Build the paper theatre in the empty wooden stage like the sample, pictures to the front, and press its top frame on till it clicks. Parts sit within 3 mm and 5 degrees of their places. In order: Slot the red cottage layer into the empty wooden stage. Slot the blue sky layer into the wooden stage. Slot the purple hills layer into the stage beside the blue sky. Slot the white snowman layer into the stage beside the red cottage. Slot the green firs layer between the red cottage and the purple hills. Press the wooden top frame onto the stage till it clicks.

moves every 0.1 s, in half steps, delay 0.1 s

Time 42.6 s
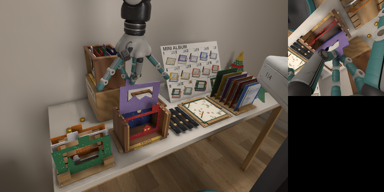C531 R497557372495600504453494588002t500495646i613463629m506509647r493509647l387463629e569424345

hold
R501502502
R496520498500500497500
R493542495503500495500
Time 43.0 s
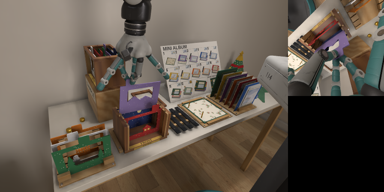C531 R497558372495600504453495588002t500495646i613463629m506509647r493509647l387463629e569424345

R493564495501500494500
R496574498498500497500
R500576500496500498500
R503570500497500500500
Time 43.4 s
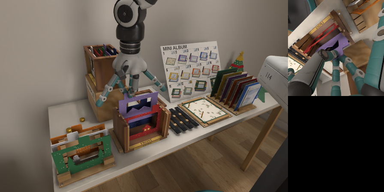C531 R495572371499600503453497588002t500495646i613463629m506509647r493509647l387463629e559430347

R501552502
R501534502498500501500
R503514500
hold
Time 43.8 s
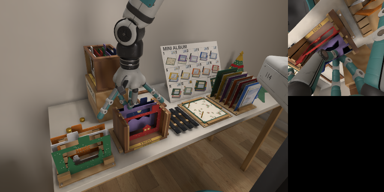C531 R495582371499600502453498588002t500495646i613463629m506509647r493509647l387463629e552437350

R503498500
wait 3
Rt500505497m498497498r503496498
R501500502t500501500m500499500r500499500
Rt500499500m500501500r500501500
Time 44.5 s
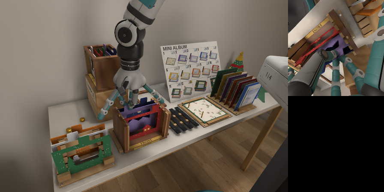C531 R495583371499600502453498588002t500495646i613463629m506509647r493509647l387463629e552437350

R503496500m500501500r499501500
Rt500499499m501501499
R502492499t500499499r499501499
R499478498t500496499m502502499r498503499
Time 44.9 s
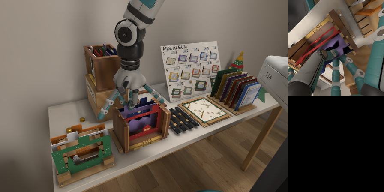C531 R495582371499600502453498588006t500493646i613463629m507511647r492511647l387463629e552437350

R494462492t500496500m501502500r499502500
R473462473t500495500m501501500r500501500
R448470450t500496501r500499500
R433482433499500498500t500497501
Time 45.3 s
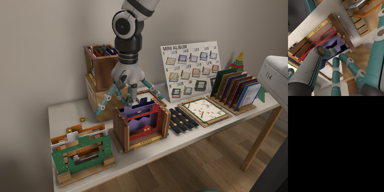C531 R493576369499600502453498588012t500489645i613463629m508512646r491513647l387463629e554434348

R426490428t500498501r500499500
R425496427
R425498427
R426502428497500500500
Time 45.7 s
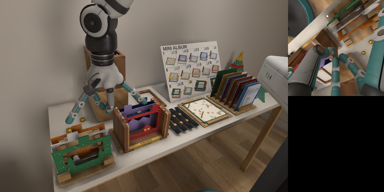C531 R477574354500600502453499588013t500486646i613463629m509512646r491512647l387463629e548439340

R427506430
R437520440
R451534454
R476540476
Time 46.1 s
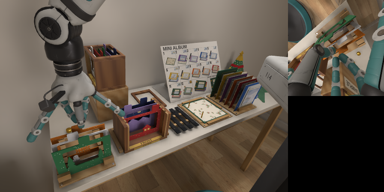C531 R461576339501600501453500588013t500486646i613463629m509512646r491512647l387463629e539448334

R493536495
R502522503
hold
hold
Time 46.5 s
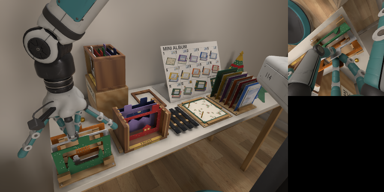C531 R458584336501600501453500588012t500486646i613463629m509512646r491511646l387463629e535454332

hold
Rt500508498m498496500r503497500
Rr504497499
Rt500509497m497496499
Rt500509496m496495497
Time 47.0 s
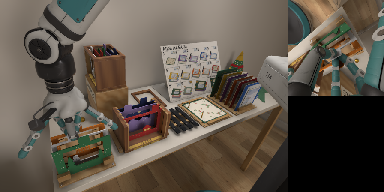C531 R458584336500600501453500588006t500492645i613463629m508510646r493509646l387463629e535454332

Rt500510495m495494496
hold
Rt500510495r502497498
hold
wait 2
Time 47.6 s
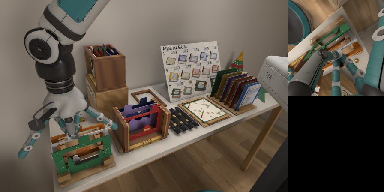C531 R458584336500600501453500588003t500496645i613463629m507510647r493511647l387463629e535454332

R503480500
R503458500
R501432502
R504414502
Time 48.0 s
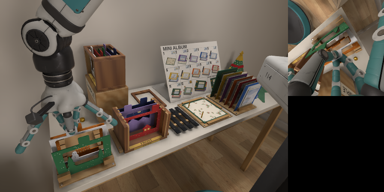C531 R458578336500600501453500588003t500496645i613463629m507510647r493511647l387463629e536452332

R509400505
R517394509
R535400518500500500500
R554412526501500502500
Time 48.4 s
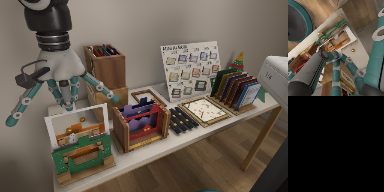C531 R460557337500600501453499588003t500497645i613463629m507510647r493511647l387463629e545441332

R575434538501500504500
R589454545502500506500
R595476547504500505500
R600490549505500506500
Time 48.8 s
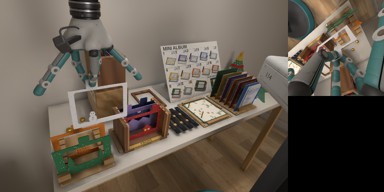C531 R476545345496600502453496588003t500497645i613463629m507510647r493511647l387463629e561427334

R600498549505500506500
R599498549505500506500
R595500547504500505500
R587502543502500503500
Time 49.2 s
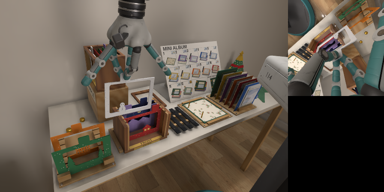C531 R497544355490599505453491588003t500497645i613463629m507510647r493511647l387463629e578418336

R566506532501502502500
R543512522501502502500
R521516511
R507514505
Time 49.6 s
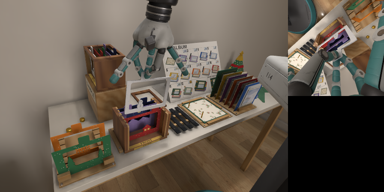C531 R509547361488599506454489588003t500497645i613463629m507510647r493511647l387463629e588415336

R501512502
R501508502
R503504500
hold
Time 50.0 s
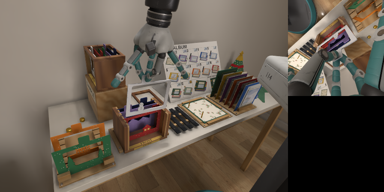C531 R509549361489599506454489588003t500497645i613463629m507510647r493511647l387463629e586416337

hold
hold
R500504500503502500500
R502508499507504502500
R502510499
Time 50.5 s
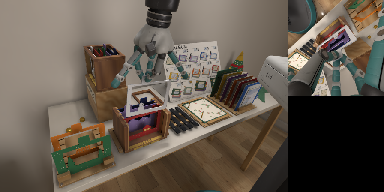C531 R509550361489599507454489588003t500497645i613463629m507510647r493511647l387463629e586416337

R503508500
R501512502
R504516502
R505516503
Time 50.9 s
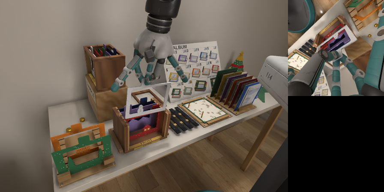C531 R509552361488599509456486589003t500497645i613463629m507510647r493511647l387463629e584416337

R505514503502500499500
R503516500502500496500
R498518497503500495500
R497512500
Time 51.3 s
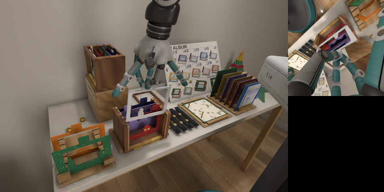C531 R510556361489599510455486588003t500497645i613463629m507510647r493511647l387463629e581417337

hold
hold
hold
R498520497500500497500
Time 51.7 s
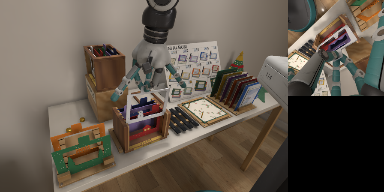C531 R509558361491599511455486588003t500497645i613463629m507511647r493511647l387463629e579418337

R493544495503500495500
R492564496501500494500
R493572498498500497500
R498576501496500498500
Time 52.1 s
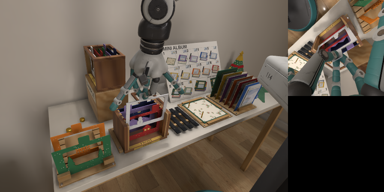C531 R508566360494599512455486588003t500497645i613463629m507511647r493511647l387463629e571422339

R501570502496500501500
R504552502
R504532502
R503514500500500500500
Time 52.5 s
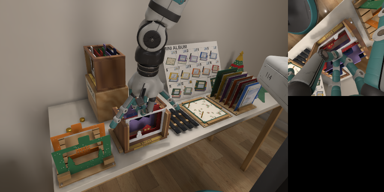C531 R507581360495599510455489589003t500497645i613463629m507511647r493511647l387463629e559429342

R503504500
hold
hold
Rt500506496m497495497r502497498
R501500502t500502499m499498499r501499500
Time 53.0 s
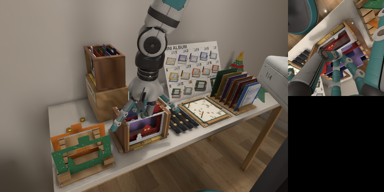C531 R507583360495599510455489589003t500497645i613463629m507511647r493511647l387463629e557431343

Rt500499500m500501500r500501500
R501498502
R503496500t500499500m501500500r499501500
R503492500t500499500m501500500
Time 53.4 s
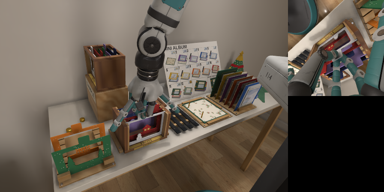C531 R507583360495599510455489589006t500495645i613463629m507512647r493512647l387463629e557431343

R500478500t500497500m502502500r498502500
R493464495m502503499
R471460479t500496500m501502500r499500500
R445468462497498500500t500495501m500500499r500498500
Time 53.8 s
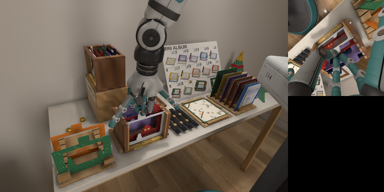C531 R506578359495599510455489589011t500492645i613463629m509514647r491514647l387463629e560429342

R425478450495498497500t500495501m499498500r501498499
R418488445492498496500t500496501
R417496443492498496500t500497501
R417498443493498498500m500499500
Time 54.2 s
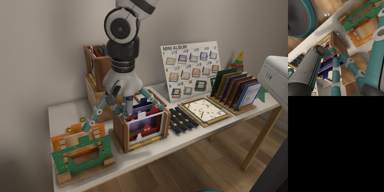C531 R490574348497600506454494588012t500487646i613463629m508513647r492512646l387463629e556431337

R417502443493500498500
R420508446493500498500
R431522455494498499500
R448534467496498501500
